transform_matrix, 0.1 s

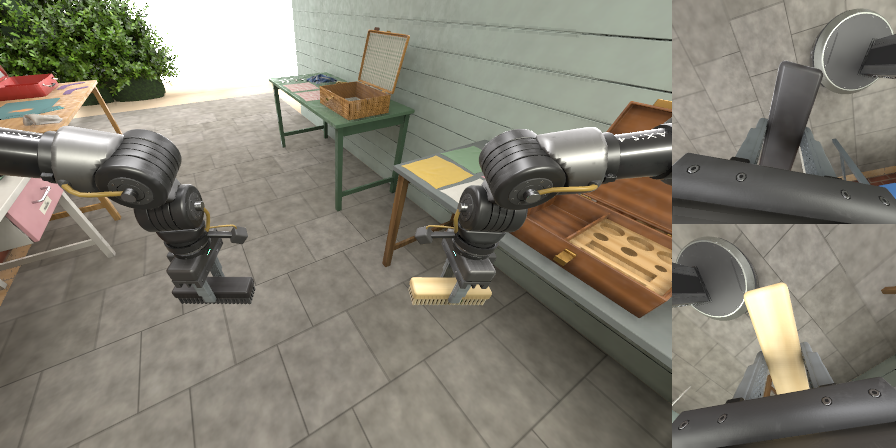R 449 -240 202, 0 0 -100, 100 -1 0, 43. L 451 260 201, 0 0 -100, -100 1 0, 43. Base. Head 0 41. Camera 136 2 655, 75 0 -66, 0 -100 0
right matrix: 0.007 1.000 -0.003 0.449 1.000 -0.007 -0.001 -0.240 -0.001 -0.003 -1.000 0.202; gripper: 0.043
left matrix: -0.008 -1.000 -0.002 0.451 -1.000 0.008 -0.005 0.260 0.005 0.002 -1.000 0.201; gripper: 0.043
base: 0.000 0.000 0.000
head: 0.001 0.722

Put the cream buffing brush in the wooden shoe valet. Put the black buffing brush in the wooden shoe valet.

right matrix: 0.007 1.000 -0.001 0.448 1.000 -0.007 0.000 -0.241 0.000 -0.001 -1.000 0.203; gripper: 0.034
left matrix: -0.007 -1.000 0.000 0.450 -1.000 0.007 -0.003 0.259 0.003 0.000 -1.000 0.202; gripper: 0.033
base: 0.054 -0.003 -0.127
head: 0.000 0.721
